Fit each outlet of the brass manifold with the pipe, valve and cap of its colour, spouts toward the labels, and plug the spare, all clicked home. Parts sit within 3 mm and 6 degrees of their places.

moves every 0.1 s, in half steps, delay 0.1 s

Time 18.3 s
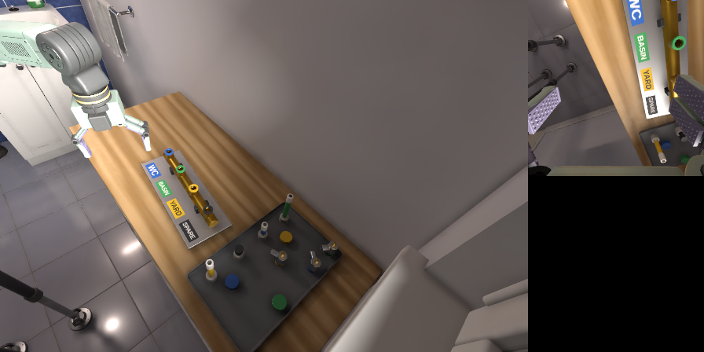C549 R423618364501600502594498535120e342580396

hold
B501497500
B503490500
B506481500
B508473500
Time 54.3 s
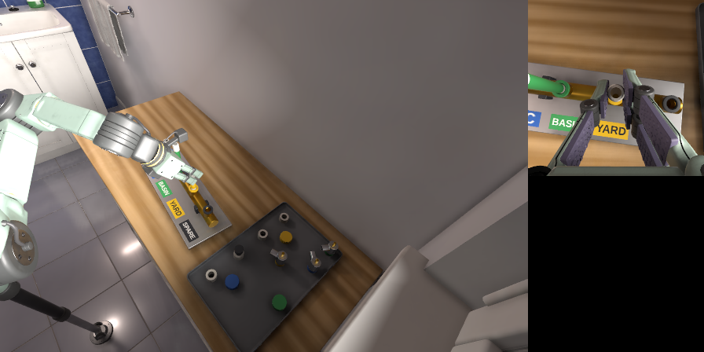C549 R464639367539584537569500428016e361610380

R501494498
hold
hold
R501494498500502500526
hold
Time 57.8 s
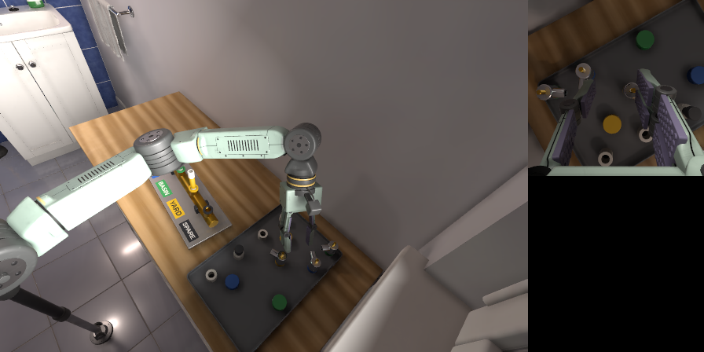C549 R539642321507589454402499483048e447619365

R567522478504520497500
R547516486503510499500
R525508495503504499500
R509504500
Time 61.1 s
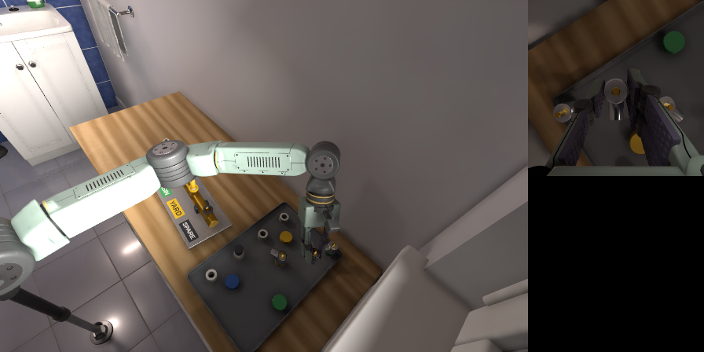C549 R546648318509590456402501481026e455619358

R407454534497458501500
R406454536497456501500
R404454535499456502500
R402454536498456504500
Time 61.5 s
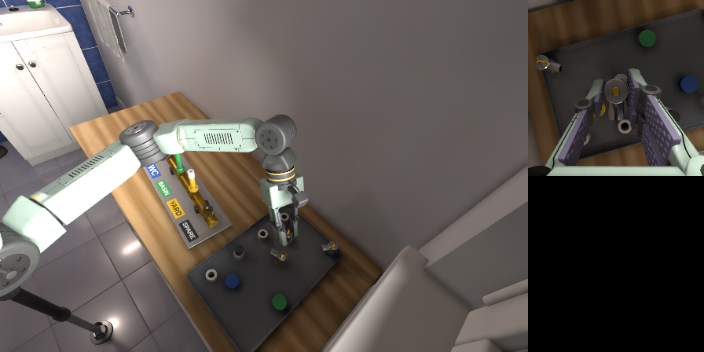C549 R526637325523589461413501451026e433619375

R405458538498456504500
R406460540499454502500
R403462541499454502500
R402466545499454502500
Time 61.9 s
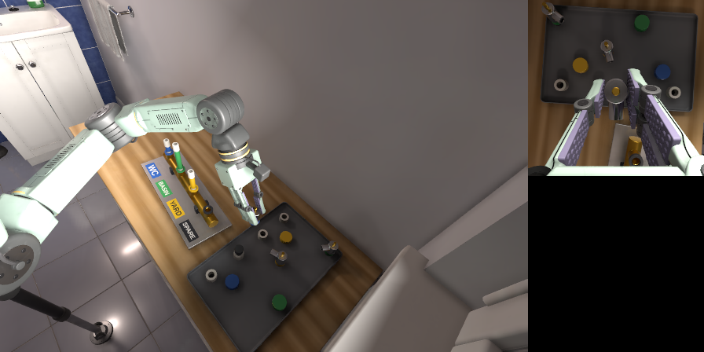C549 R508629332533589469431501428026e411615383

R403472550499454502500
R404476553499454502500e392490502
R402480556499452502500e393496496
R404486557499454502500
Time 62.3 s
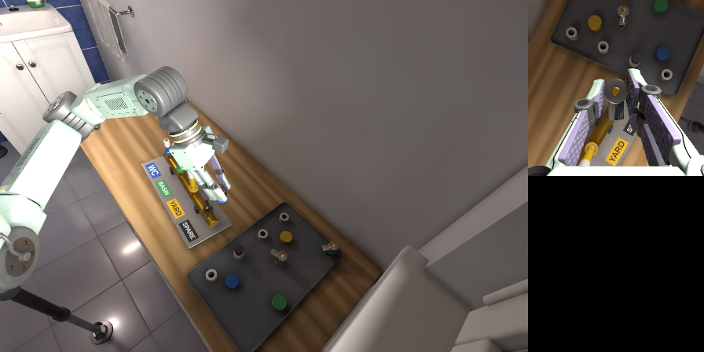C549 R485622344543589484464500407026e387612385

R407494561499454502500
R408498563499452502500
R410504569499452502500
R411510570499456502500
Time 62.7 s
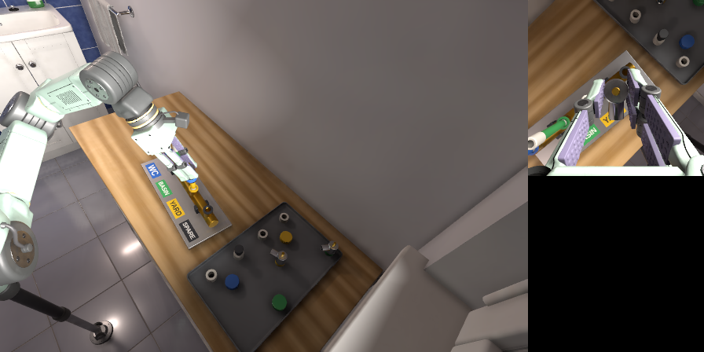C549 R464620356545589499499500400026e363612381

R413514571499456502500
R415514572501456503500
R414514573501456503500
R418516575500456500500
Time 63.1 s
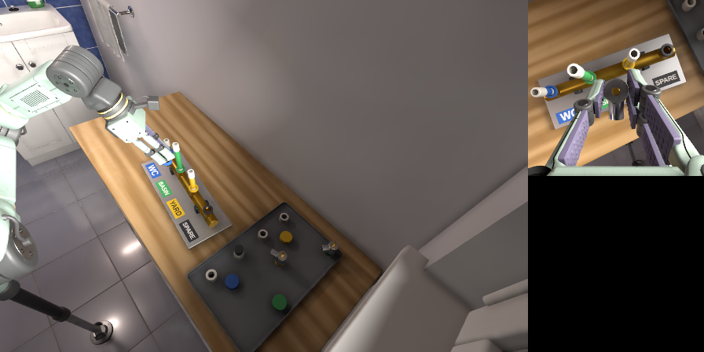C549 R445622371543589514532499405026e343616373

R435516581500464500500e440498454
R452518588502472501500e458486463
R473514576501484503500
R489510557502492501500
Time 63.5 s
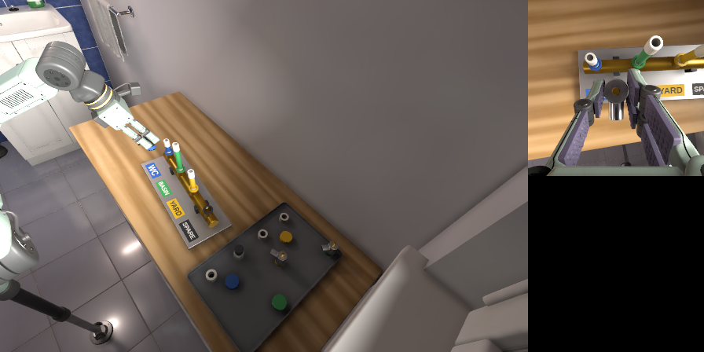C549 R431626389537590524556499417026e330617364

R498506530
hold
R503498499
hold
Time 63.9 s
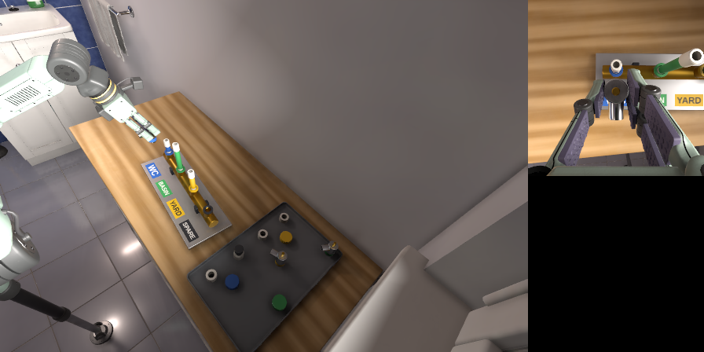C549 R429628397536590526559500419026e330618363

hold
hold
R517500511
R533502523500502500500
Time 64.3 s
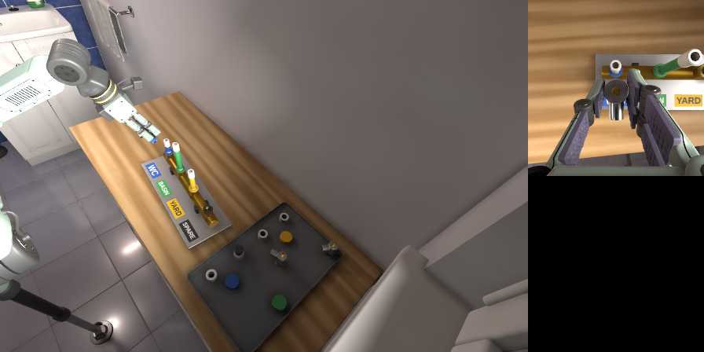C549 R429628397536589526559500419026e330618364

R536506527
R530506524500500500500
R520508514
R508514506
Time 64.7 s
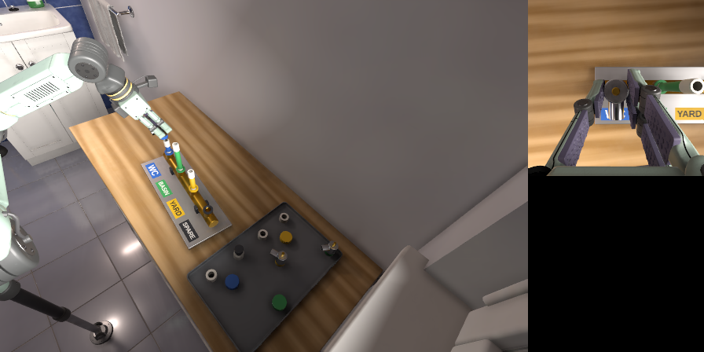C549 R436629402536590526558500419026e336616368

R502518501
R500520500
R500522500
R500526500
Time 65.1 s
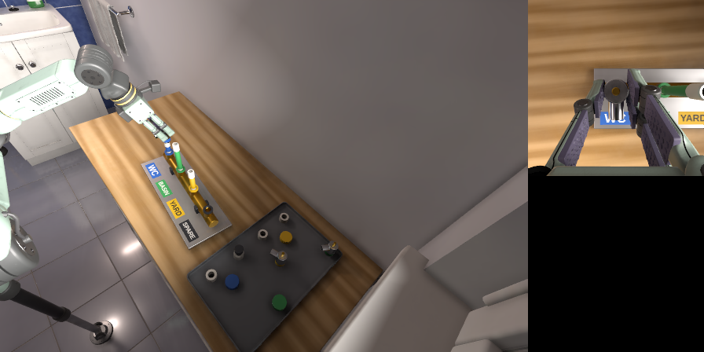C549 R437633403536590526559500419026e336618368

R500528500
R501530498
R500528500497500501500
R502530501
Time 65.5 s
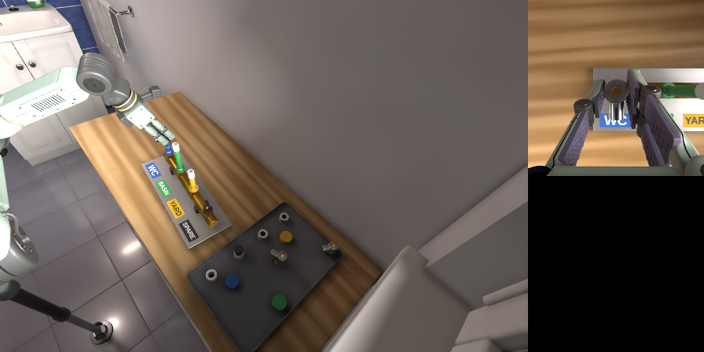C549 R437637403537589527559500419026e335621368

hold
hold
R503516499
R503508499
R503502499
